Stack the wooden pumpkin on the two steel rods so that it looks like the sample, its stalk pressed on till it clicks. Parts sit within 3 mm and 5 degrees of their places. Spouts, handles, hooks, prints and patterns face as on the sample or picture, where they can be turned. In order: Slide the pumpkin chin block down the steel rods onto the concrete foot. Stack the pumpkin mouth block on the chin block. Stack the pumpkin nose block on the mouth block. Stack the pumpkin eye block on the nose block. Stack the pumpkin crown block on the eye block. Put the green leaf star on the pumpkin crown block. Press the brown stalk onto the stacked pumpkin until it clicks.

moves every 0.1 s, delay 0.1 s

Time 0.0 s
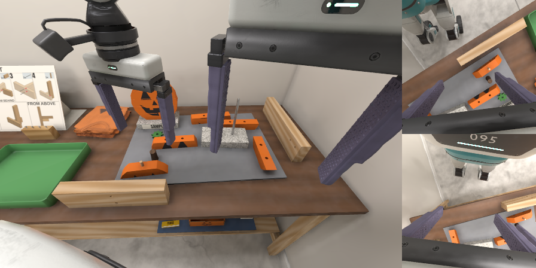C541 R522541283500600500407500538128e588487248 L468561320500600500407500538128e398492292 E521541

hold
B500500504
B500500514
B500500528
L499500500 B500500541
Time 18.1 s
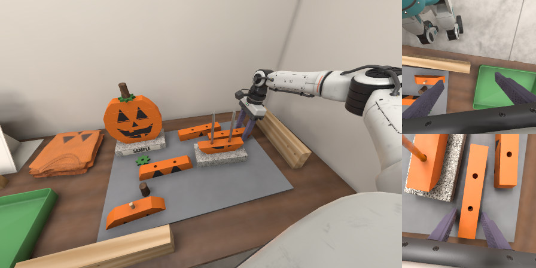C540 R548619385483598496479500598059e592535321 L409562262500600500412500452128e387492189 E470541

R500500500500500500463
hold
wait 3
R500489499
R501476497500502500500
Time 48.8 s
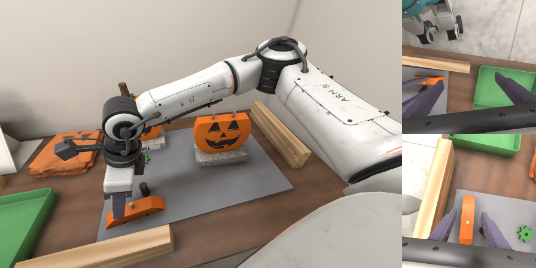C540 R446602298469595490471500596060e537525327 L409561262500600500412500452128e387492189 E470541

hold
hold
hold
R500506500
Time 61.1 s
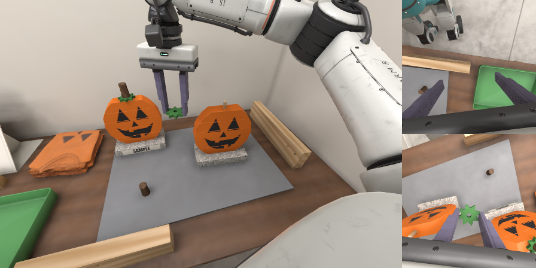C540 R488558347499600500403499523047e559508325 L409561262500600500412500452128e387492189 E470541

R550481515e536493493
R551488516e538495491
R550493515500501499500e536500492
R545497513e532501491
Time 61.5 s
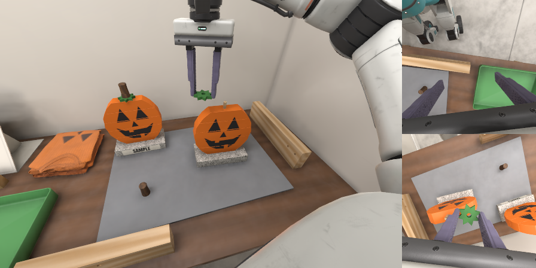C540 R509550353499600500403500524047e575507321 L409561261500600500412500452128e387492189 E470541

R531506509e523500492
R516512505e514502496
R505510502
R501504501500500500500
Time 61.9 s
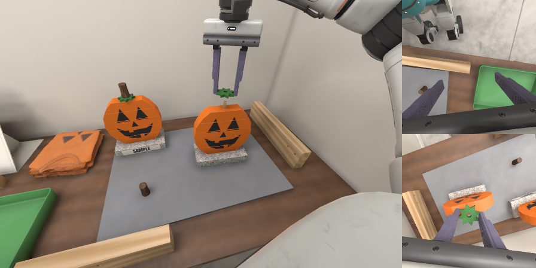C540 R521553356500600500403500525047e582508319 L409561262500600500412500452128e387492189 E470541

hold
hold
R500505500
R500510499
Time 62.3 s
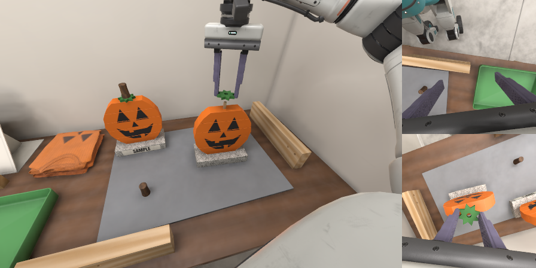C540 R521554356500600500403500525047e583508319 L409562262500600500412500452128e387492189 E470541

R500511499
R500509500
R500508500
R500507500
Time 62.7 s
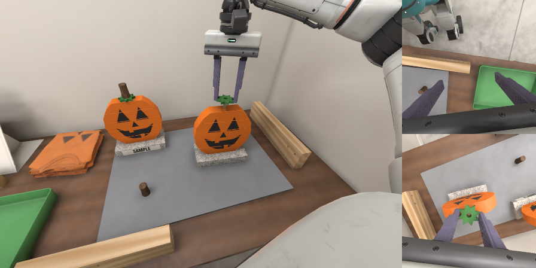C540 R521558356500600500403500525047e584510319 L409562262500600500412500452128e387492189 E470541

hold
hold
hold
R500508500
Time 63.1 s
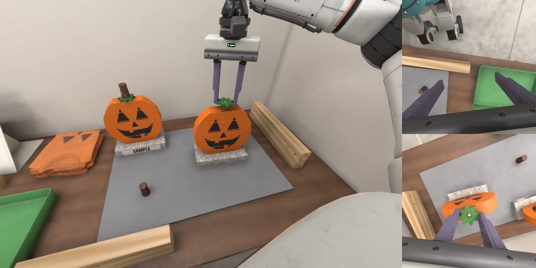C540 R521560356500600500403500525047e584510319 L409562262500600500412500452128e387492189 E470541

R500515500500499500516
R500512500
R500505501500500500500
R500502500
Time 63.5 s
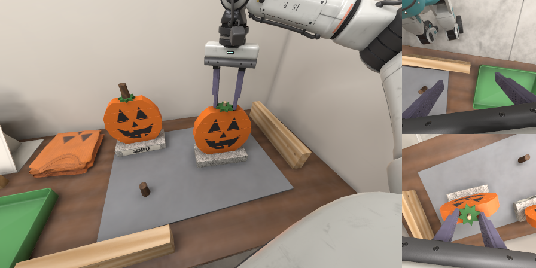C540 R521564356500600500403500524063e585512320 L409562261500600500412500452128e387492189 E470541

hold
R500500500
hold
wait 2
R499490499
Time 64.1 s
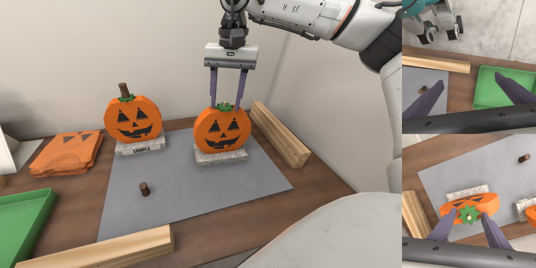C540 R521564356500600500403500524063e585512320 L409562262500600500412500452128e387492189 E470541

R498480496500500500497
R491478484
R483484470e495487496
R476497462500500500485
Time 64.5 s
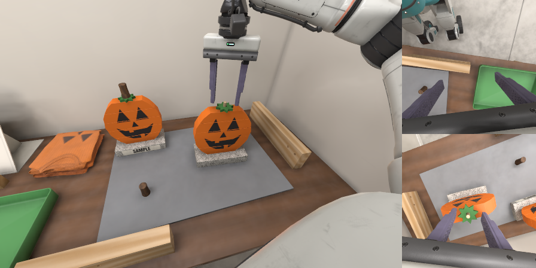C540 R518557352500600500403500524060e583508319 L409562262500600500412500452128e387492189 E470541

R472512461499499500500
R469525468
R465531475499498500500
R463533481499498501500e474502508
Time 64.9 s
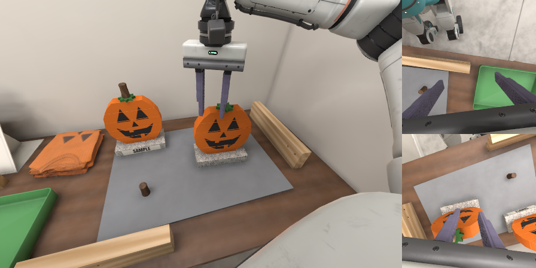C540 R505563337500600500403500523045e576508321 L409561262500600500412500452128e387492189 E470541

R463534485499498501500
R463535486
R462535485500498501500
R461532485
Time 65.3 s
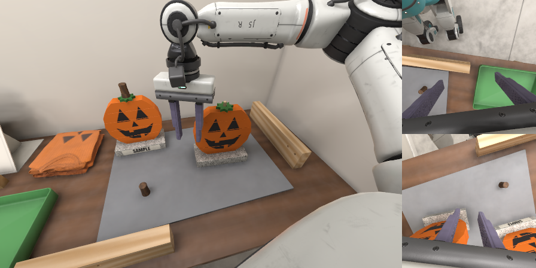C540 R489578330500600499402501520045e562510325 L409561262500600500412500452128e387492189 E470541

R460531484500499501500
R460530483e457507500
R460529482
R461526482501500500500
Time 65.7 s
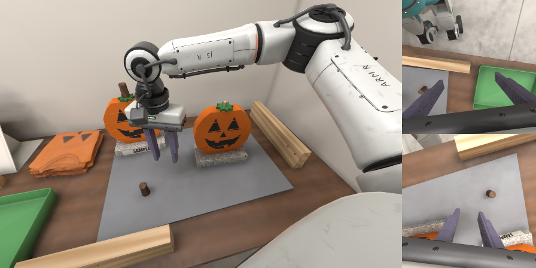C540 R471592323500600499402500519045e543514326 L409561262500600500412500452128e387492189 E470541

R463524483
R471518487
R481512491
R491506496
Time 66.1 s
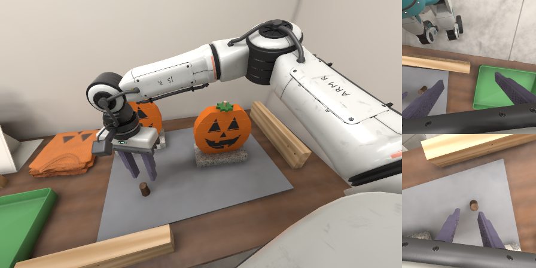C540 R457601317501600499402501519045e529519324 L409561262500600500412500452128e387492189 E470541

R497502499
hold
hold
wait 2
R500507500
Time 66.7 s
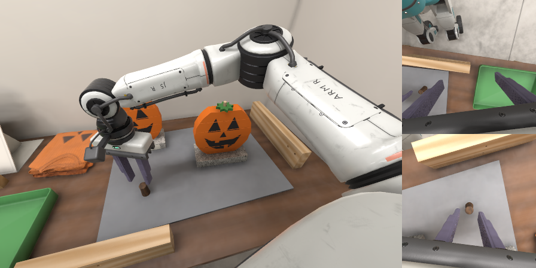C540 R456602316500600500402500519045e529519323 L409561262500600500412500452128e387492189 E470541

R500516500
R500526499
R500530500
R500528500
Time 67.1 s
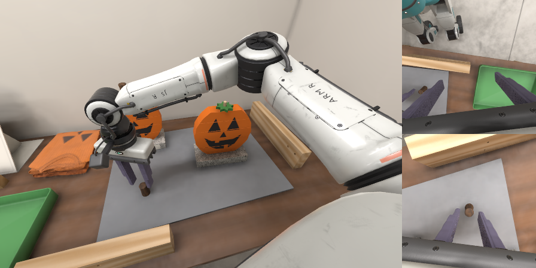C540 R456608316500600500402500519045e528522324 L409561262500600500412500452128e387492189 E470541

R500524500500500500460
R500515500500500500460
R500506500501500501460
R500502500501500501460
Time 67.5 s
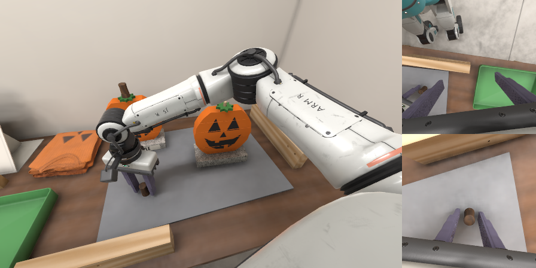C540 R455619316500600500402500519033e527528324 L409561262500600500412500452128e387492189 E470541

R501501500500500500475
hold
hold
hold
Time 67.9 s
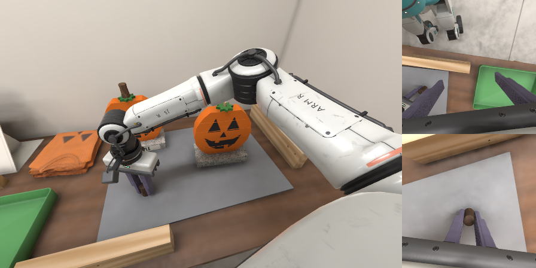C540 R456619316500600500402500519024e527528325 L409561262500600500412500452128e387492189 E470541

hold
R501491500
R504479502
R511467506e515479502
R520461509e524475503
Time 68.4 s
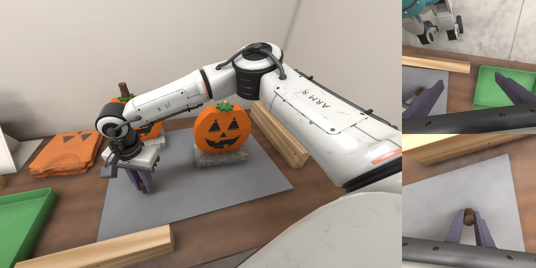C540 R458611317500600500402500519024e530523325 L409561262500600500412500452128e387492189 E470541

R529461513
R534464516
R535464517500499499500
R535464516
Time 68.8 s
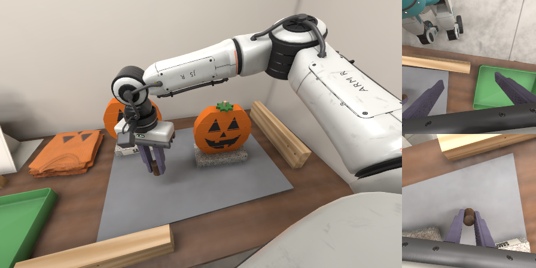C540 R472594323499600500402499518024e546514326 L409561261500600500412500452128e387492189 E470541

R535463515
R534462515
R533461515e532486494
R531460514499500500500e529486492
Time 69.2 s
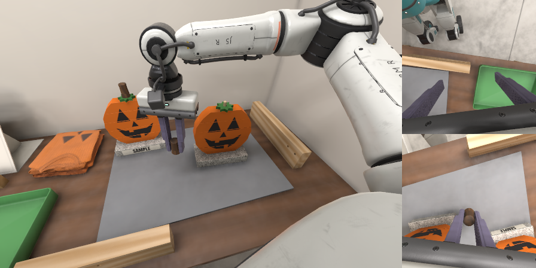C540 R487578330500600500402500518024e562509324 L409561262500600500412500452128e387492189 E470541

R531460514
R531461516499501499500
R532463520
R532467524
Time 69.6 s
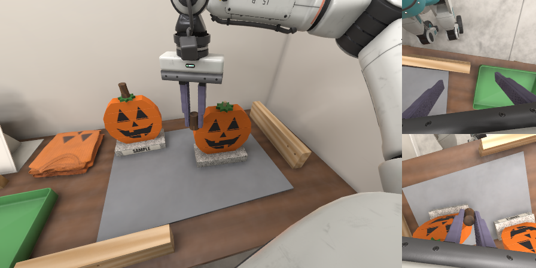C540 R499562335499600499402500518024e571506322 L409561261500600500412500452128e387492189 E470541

R533473530
R533479534e514499495
R532483535e511499496
R529488532e508501497
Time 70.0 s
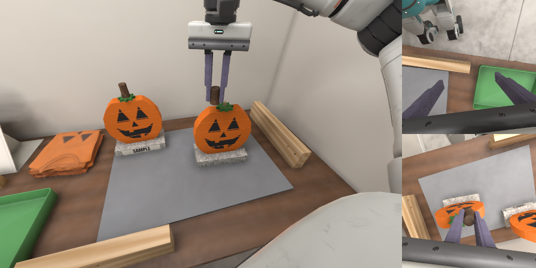C540 R515550350499600499402500519024e580505319 L409561262500600500412500452128e387492189 E470541

R519500522
R510510512
R504509505
R501503501501500500500
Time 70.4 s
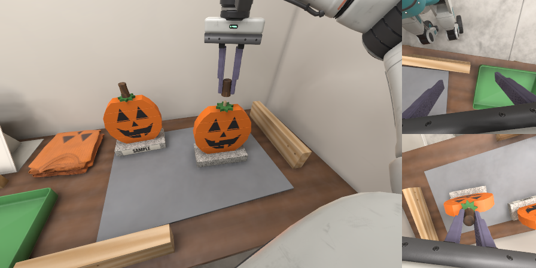C540 R521552357500600499402500519024e582507319 L409561261500600500412500452128e387492189 E470541

hold
hold
R499506500
R499512500
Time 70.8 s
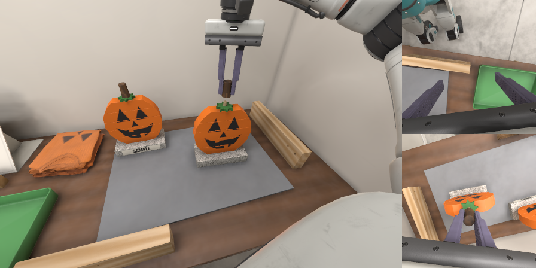C540 R521552357500600500402500519024e582507319 L409561262500600500412500452128e387492189 E470541

R500512500
R500508500
R500507500
R500507500
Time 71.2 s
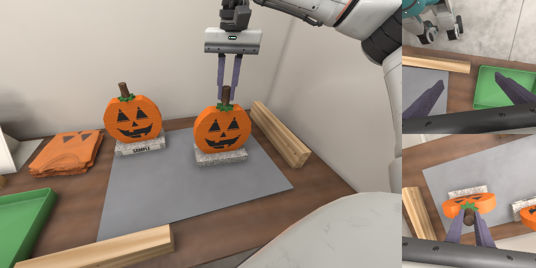C540 R521557357500600500402500519024e583509319 L409561262500600500412500452128e387492189 E470541

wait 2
R500500500
hold
R500501500
R500504500
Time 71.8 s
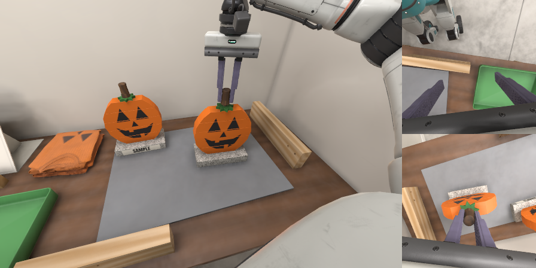C540 R521558357500600500402500519024e583510319 L409561262500600500412500452128e387492189 E470541

R500508500
R500510500
R500510500
R500514500
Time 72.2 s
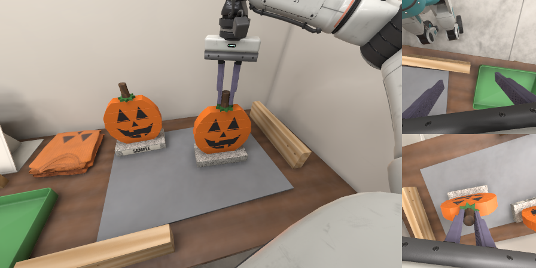C540 R521560357500600500402500519024e584511320 L409561262500600501412500452128e387492190 E470541

R500517501
R500518501
hold
hold
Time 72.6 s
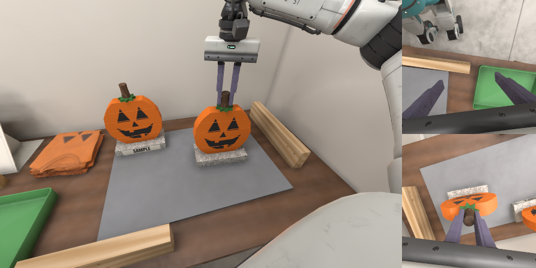C540 R521560357500600501402500518024e584511320 L409561262500600501412500452128e387492190 E470541

hold
R500509501
R500502501498500500526
R500500501
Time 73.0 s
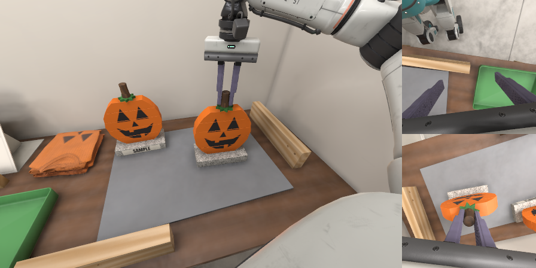C540 R521560357500600500402500518024e584511320 L409561262500600500412500452128e387492190 E470541

hold
hold
hold
hold
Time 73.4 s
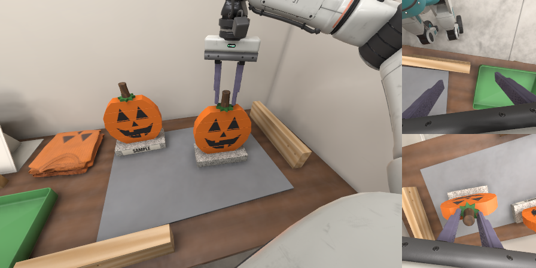C540 R521560357500600499402500518050e584511320 L409561262500600500412500452128e387492189 E470541

R500498499
R500489499
R500478499e496488497
R501466496e495483495
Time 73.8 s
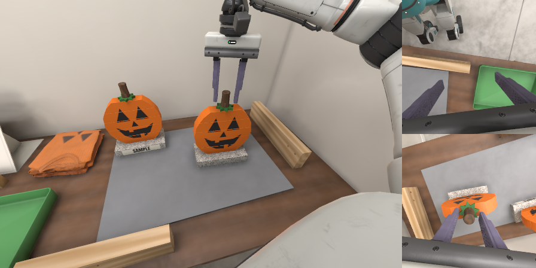C540 R521556356500600499402500518050e583509319 L409561262500600500412500452128e387492189 E470541

R504460489e498479491
R510470472e512483486
R515485457e526493484
R518494451
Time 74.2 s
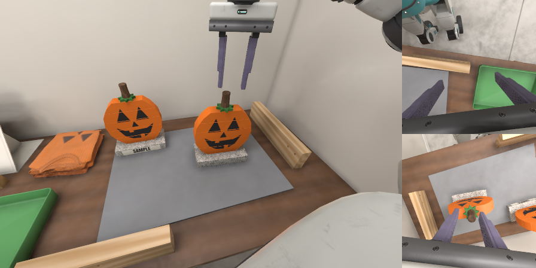C540 R524544348500600500402500518050e584503316 L409562262500600500412500452128e387492189 E470541

R517496453
R513498463
R508499475
R504500488
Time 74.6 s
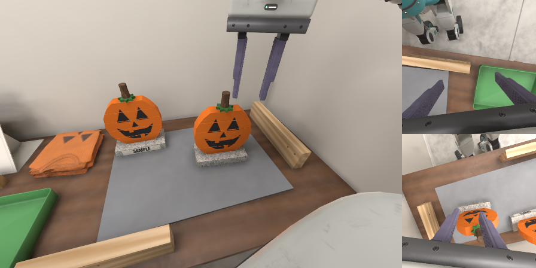C540 R530542329500600500402500518050e596505310 L409562262500600500412500452128e387492190 E470541

R501500496
hold
R500500500500500500500
hold
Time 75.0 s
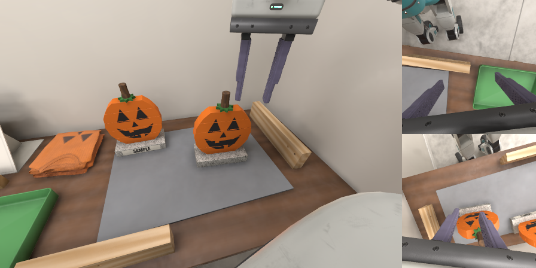C540 R530542328500600500402500518050e597505309 L409562262500600500412500452128e387492189 E470541

hold
hold
hold
hold
